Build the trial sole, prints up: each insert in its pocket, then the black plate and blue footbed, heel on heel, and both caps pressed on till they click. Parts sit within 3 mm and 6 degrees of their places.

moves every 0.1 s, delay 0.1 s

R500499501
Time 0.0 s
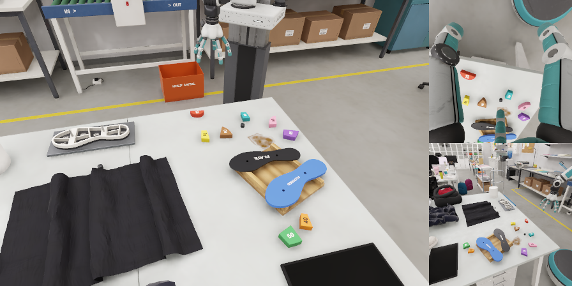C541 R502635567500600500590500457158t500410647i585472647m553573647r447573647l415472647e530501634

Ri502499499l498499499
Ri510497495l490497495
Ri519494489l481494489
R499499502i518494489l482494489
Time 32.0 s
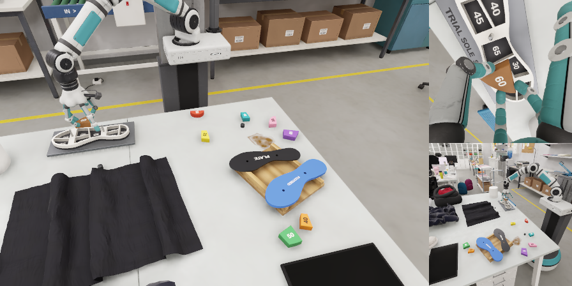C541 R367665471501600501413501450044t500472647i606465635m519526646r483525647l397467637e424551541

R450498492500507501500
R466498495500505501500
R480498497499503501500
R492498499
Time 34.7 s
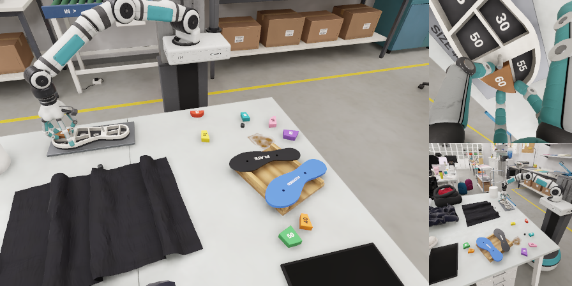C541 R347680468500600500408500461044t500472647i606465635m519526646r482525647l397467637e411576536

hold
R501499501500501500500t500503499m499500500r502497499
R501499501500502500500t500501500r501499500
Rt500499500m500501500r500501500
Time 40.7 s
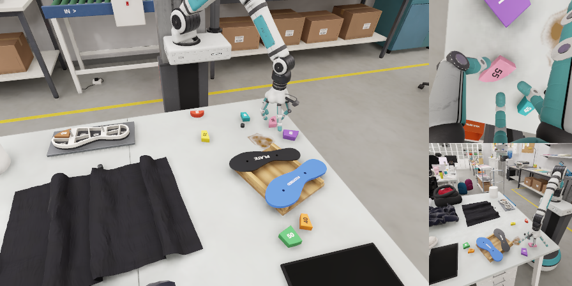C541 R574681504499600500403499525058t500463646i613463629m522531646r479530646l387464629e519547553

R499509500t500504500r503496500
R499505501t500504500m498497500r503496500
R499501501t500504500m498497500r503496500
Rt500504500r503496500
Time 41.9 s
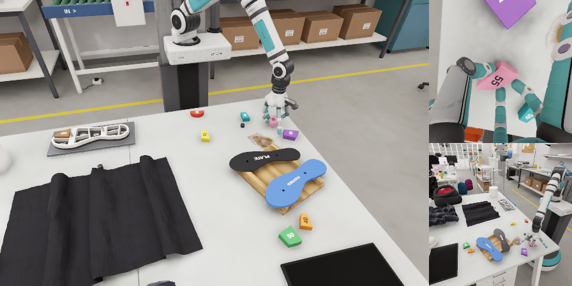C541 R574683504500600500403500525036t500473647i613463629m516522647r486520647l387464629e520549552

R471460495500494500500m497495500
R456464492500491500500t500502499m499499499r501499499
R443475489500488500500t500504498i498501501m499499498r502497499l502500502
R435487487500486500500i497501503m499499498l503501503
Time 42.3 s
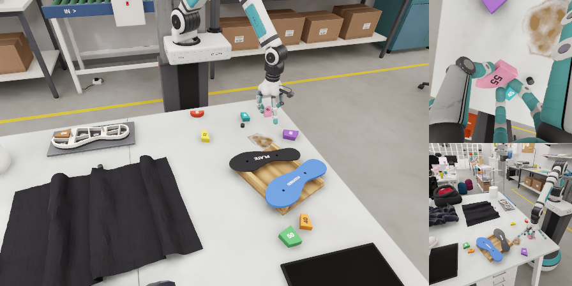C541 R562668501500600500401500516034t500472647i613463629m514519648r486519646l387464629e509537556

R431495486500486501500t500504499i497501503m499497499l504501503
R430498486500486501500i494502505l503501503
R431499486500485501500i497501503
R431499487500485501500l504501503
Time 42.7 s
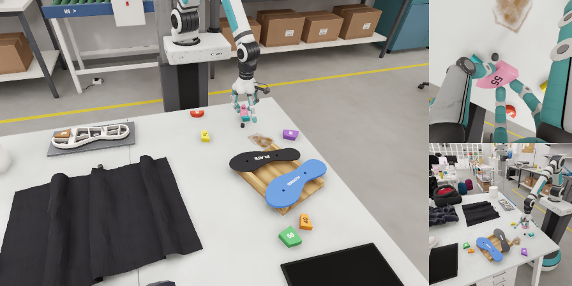C541 R533664495501600500400501495032t500474646i609465633m514520647r487518646l391465633e494530557

R431499486500485500500i498500501l502501501
R430500486500485500500i499500500
R430500486500485501500l502501502
R431499486500485501500i498501501
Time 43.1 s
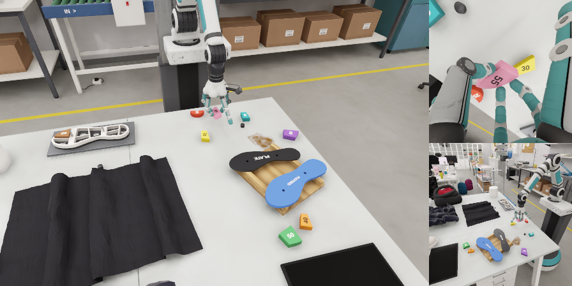C541 R503664489501600500404501472032t500474647i606466635m514520647r487518646l394466635e481527555

R431499486500485501500
R430500486499485501500t500502499i498501502m499496498l500500499
R430500486499485501500l497499498
R431499486500485501500l498499498
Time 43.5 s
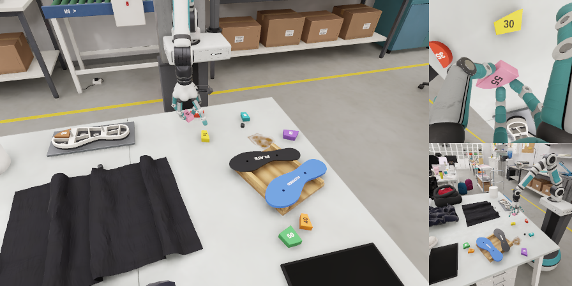C541 R473665483501600500413501451032t500474647i604466636m514520647r487518646l396466637e470528553

R431499486500485501500t500503499m499497499l501500501
R431500486500485501500
R431499486500486501500
R431499485500486501500l500500499
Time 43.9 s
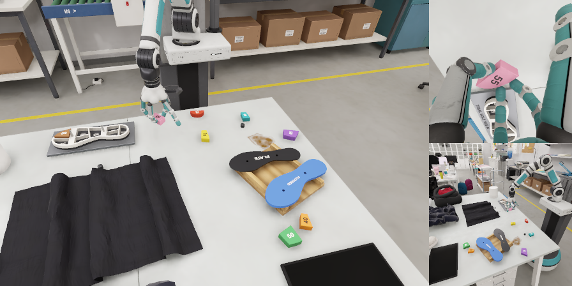C541 R443664477501600500426501433032t500473647i604466637m514519647r487518646l395466636e457531548

R431500485499485501500
R431500486499485501500l500500499
R432499486500485501500
R432499486500485501500
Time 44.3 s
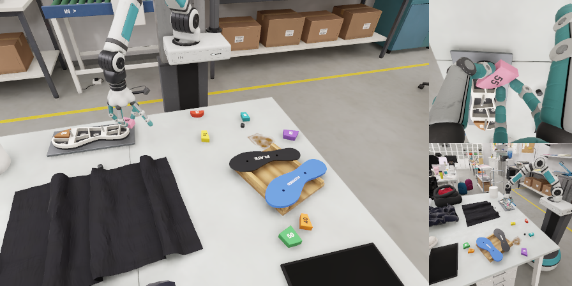C541 R412665470501600500443500418032t500474647i604466637m514519647r487518646l396466636e444538543

R432499486500485501500
R432499487500485501500
R433499487499486501500
R435499487499486501500
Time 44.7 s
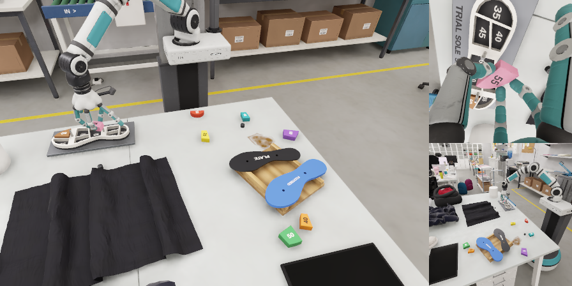C541 R382664464501600501463501407032t500474647i604466637m514519647r487518646l396466636e429551538

R444499489500488501500
R453499491500490501500
R463498492499492501500
R475498495499494500500
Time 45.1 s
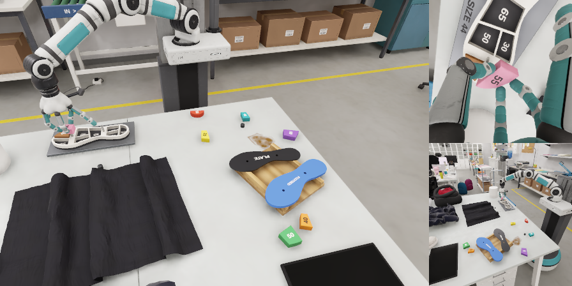C541 R357665459501600501481501402032t500474647i604466637m514519647r487518646l396466636e417570534

R487499498
R496499500
R500498500499500501500
R501498501
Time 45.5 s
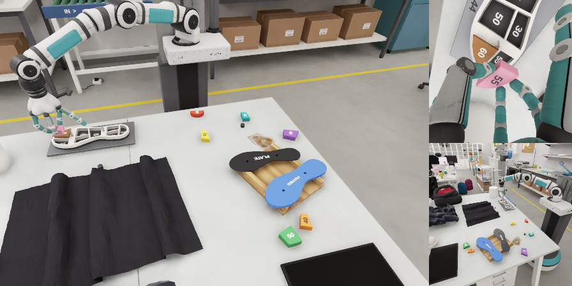C541 R349665457501600501486501401032t500474647i604466637m514519647r487518646l396466636e413580533

hold
hold
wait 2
R502498501
R503498501
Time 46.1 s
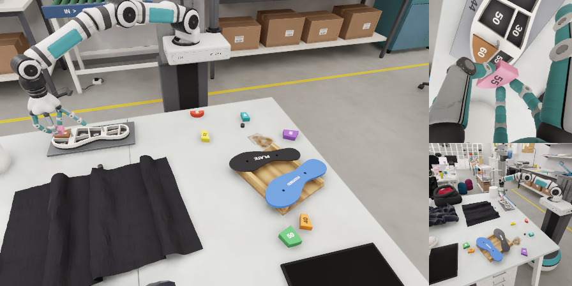C541 R349665457500600500486500401032t500474647i604466637m514519647r487518646l396466636e413579533

hold
R501499502
hold
hold
R500503500
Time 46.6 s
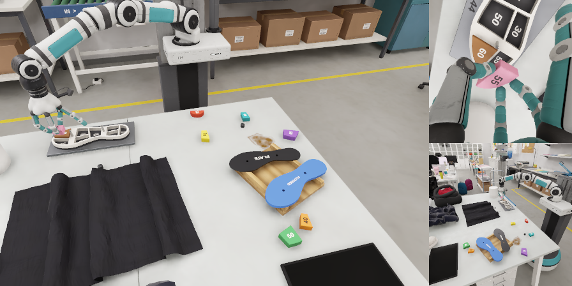C541 R350665457500600500486500401032t500474647i604466637m514519647r487518646l396466636e413578533

R499509500500499500500
R500517501
R500520501
R500518501
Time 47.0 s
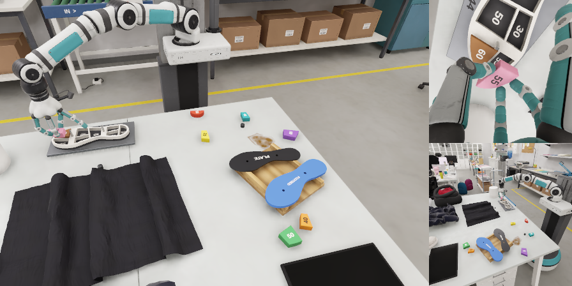C541 R349669457500600500487500401032t500474647i604466637m514519647r487518646l396466636e413581532

R500513501
R500508501
R501505501
R501503501
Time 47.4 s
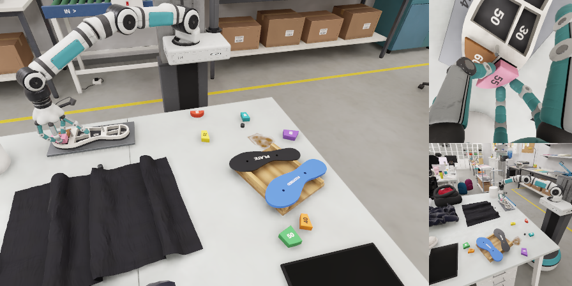C541 R349676457501600500487500401032t500474647i604466637m514519647r487518646l396466636e412585532

R501502501
R501501501
R501500501
hold
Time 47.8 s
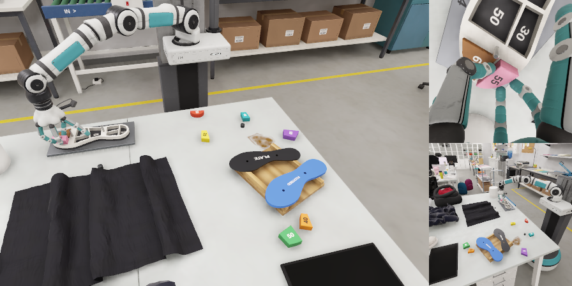C541 R349677456500600500487500401032t500474647i604466637m514519647r487518646l396466636e412586532

hold
Rt500502499m499498499r500498499l500500501
R500499502t500501500m500499500r500499500
Rt500499500m500501500r500501500l501500500
Rl501500500
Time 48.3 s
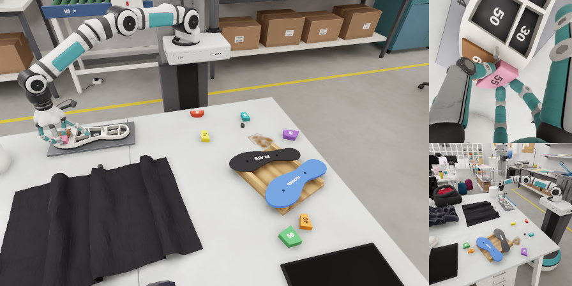C541 R349678456500600500487500401033t500473647i604466637m515519647r487518646l395466636e412586532

R501498501500501500500t500499500m501501500r499501500l500500499
Rt500498500r499501500l499500499
Rt500497500m502502500r498503500
R501498501t500498500i503499497m502503500r497504500l496499498
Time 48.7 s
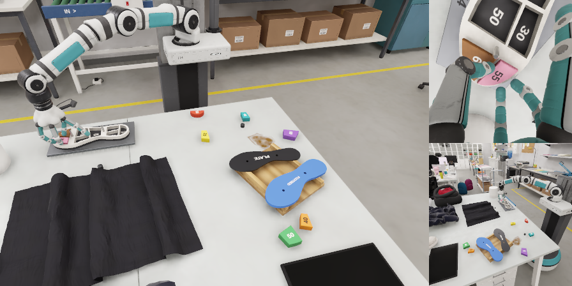C541 R349678456500600500486500401036t500472647i604466637m515521647r487519646l396466636e412586532

Rt500499500i506498495r497504500l495498497
Rt500501500i507498494l494498496
R501498501t500500499i506498495m501502500r498502501l495499496
R501492501t500496500i504499497m503504500r496504501l497499497
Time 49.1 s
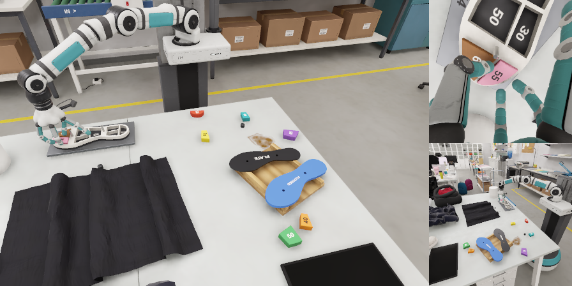C541 R349677456500600500486500401042t500470647i609465632m517523647r484523646l390464632e412586532

R502486502t500492500i503499498m505506499r495506500l498499498
R507480505t500492501m505507500r495507500
R514479508500499500500t500495500m503505500
R526484512
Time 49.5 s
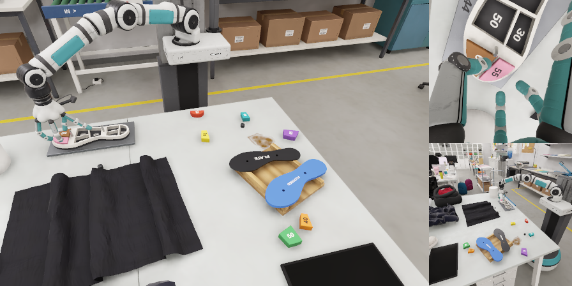C541 R351671457500600500486500401057t500463647i613464629m521529647r479529647l387463629e413581532

R536493517500498500500
R543497521500498500500
R549498524500498500500
R555499526500498500500
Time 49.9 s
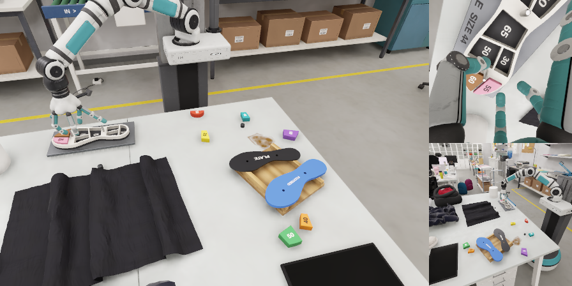C541 R367669465500600500489500401060t500462647i612464630m522531647r478531647l387463629e420561536

R560499529501498499500
R563499531501497499500
R564499531
R565499531501497499500
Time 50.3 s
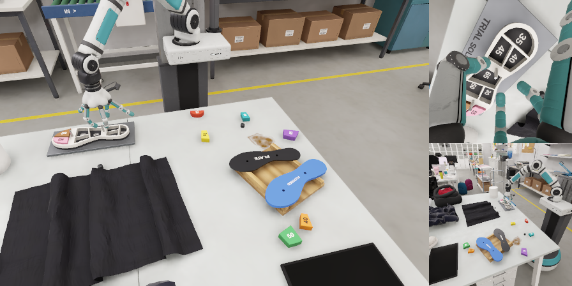C541 R393669477500600500493500400060t500462647i612464630m522531647r478531647l387463629e433543543

R565500531501497499500
R564500531500497499500
R564499530500497499500
R564499530
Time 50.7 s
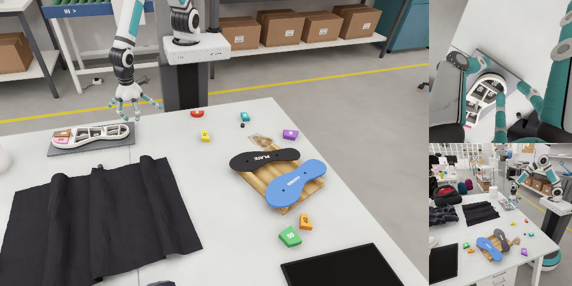C541 R422669490500600500497500400060t500462647i612464630m522531647r478531647l387463629e447531551

R564499530501498500500
R564499531501497499500
R563500531500497499500
R563500530500497499500
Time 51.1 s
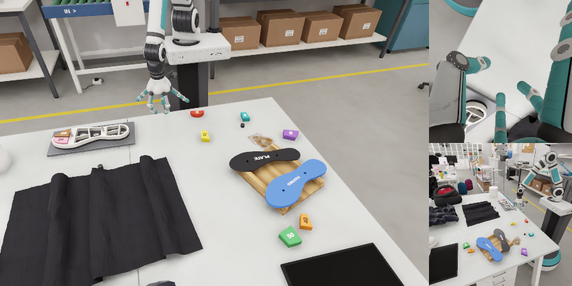C541 R450669503499600500501500400060t500462647i612464630m522531647r478531647l387463629e460524560

R563499529500497499500
R559501527501497499500
R549507523
R536513517500498499500
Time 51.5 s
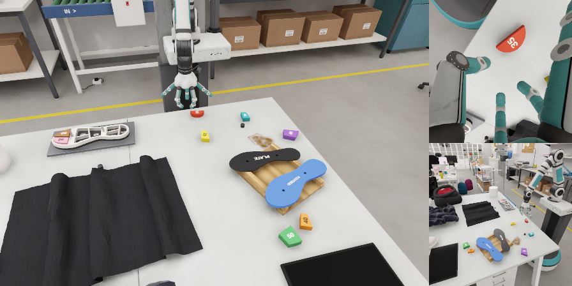C541 R476669515499600500505500400060t500462647i612464630m522531647r478531647l387463629e470520568

R521515510
R509512504
R502506501
R500501500
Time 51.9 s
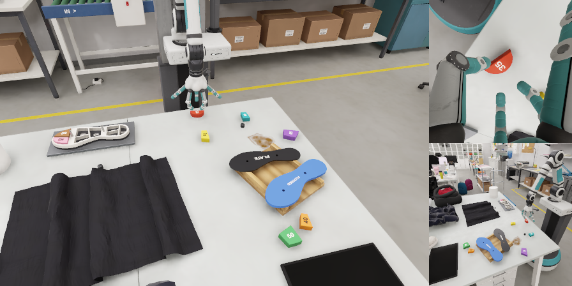C541 R485675519499600500506500400060t500462647i612464630m522531647r478531647l387463629e475522565

hold
hold
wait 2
R498500500
hold
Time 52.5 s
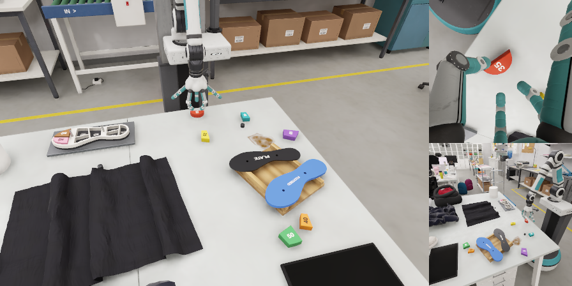C541 R485675519500600500506500400060t500462647i612464630m522531647r478531647l387463629e475522565

R498500500
hold
hold
R500504501t500501500m499499500r501499500
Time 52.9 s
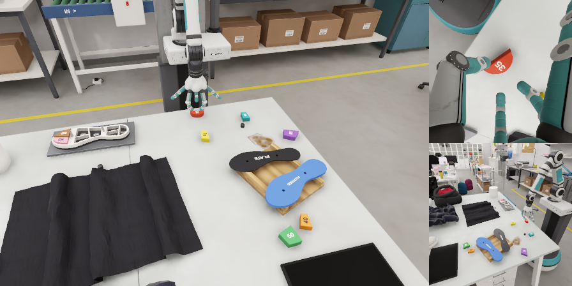C541 R484675519500600500506500400060t500462647i612464630m522531647r478531647l387463629e475522564

R500509501t500504500m497496500r503496500
R500514500t500505500m497495500r503495500
R500518500500499500500t500505500m497495500r503495500
R500518501t500505500m497495500r503495500
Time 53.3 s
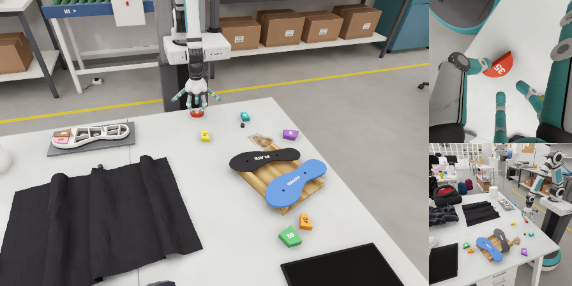C541 R485679519500600500506500400053t500465647i612464630m520528647r480528647l387463629e476524560

R499515501t500505500m497495500r503495500
R499510501t500505500m497495500r503495500
R499505501t500505500m496495500r504495500
Rt500505500m496495500r504495500
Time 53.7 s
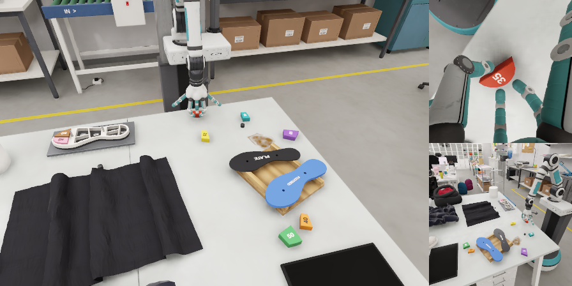C541 R485686519500600500507500400041t500471647i612464630m517523647r483523647l387463629e477528553

R499500501t500505500m496495500r504495500
Rt500505500m496495500r504495500
Rt500505500m496495500r504495500
R499498501t500502499m498498499r502498499
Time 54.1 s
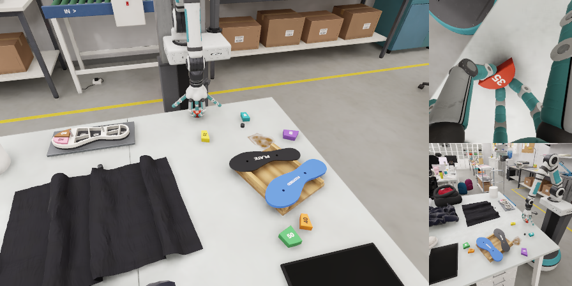C541 R485687519500600500507500400029t500476647i612464630m513518647r487518647l387463629e478528553

R499493501t500503498i499500501m498497498r502497498l502501502
R498486500i497501502m498497497l503501503
R494474498500497499500i497501503l504502503
R487463495500492499500i497501502r501498498l503501503
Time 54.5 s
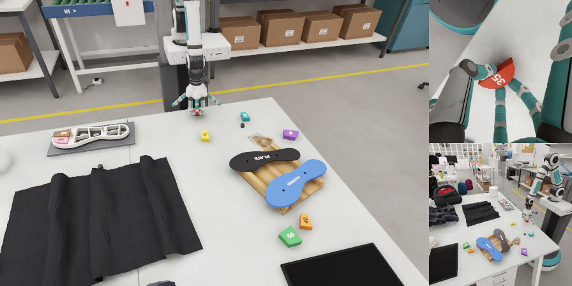C541 R485684518500600500507500400028t500476647i611464631m513517647r487517647l389464631e477526556

R474461488500485500500i495501504m499498499l502501502
R461466481500477501500i497501503l504501503
R452477475500471500500i496501503l501500501
R446488472501467500500
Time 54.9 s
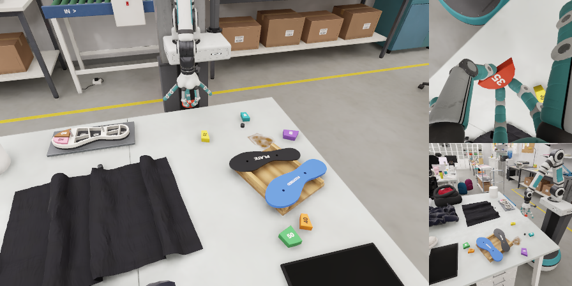C541 R474668513500600500529500404028t500476647i607465635m513517647r487517647l392465634e470520569

R443496471500465501500i499500500l501500501
R442499470500465501500i499500500l500501500
R440500470500464501500
R439501469500463501500
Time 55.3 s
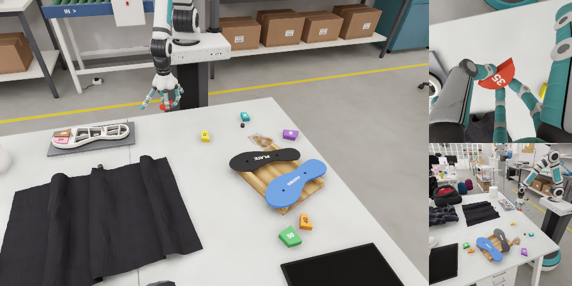C541 R450665501501600500572500431028t500476647i604466636m513517647r487517647l393465635e461522563

R438501469499462501500
R438501469499462501500
R443500472500465501500
R450500476500469501500
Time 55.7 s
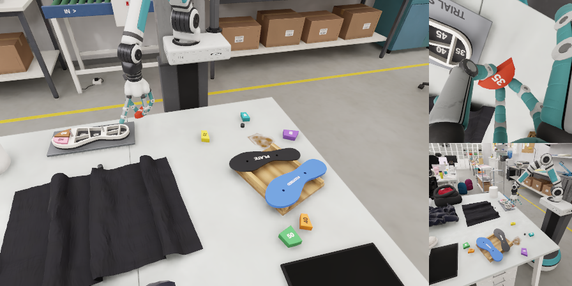C541 R424665487501600500598499481028t500476647i603466636m513517647r487517647l396467637e450529553

R463501482499477501500
R477500489499486501500
R489499495499493501500
hold
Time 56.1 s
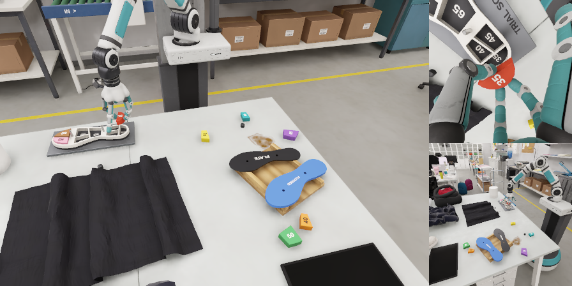C541 R407665479500600500599500516028t500476647i603466636m513517647r487517647l396467637e442536547

hold
hold
hold
hold
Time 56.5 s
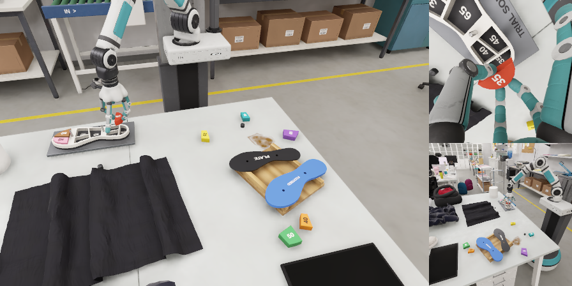C541 R406665478500600500598500518028t500476647i603466636m513517647r487517647l396467637e442536547

R502499501
hold
hold
hold
R500505502
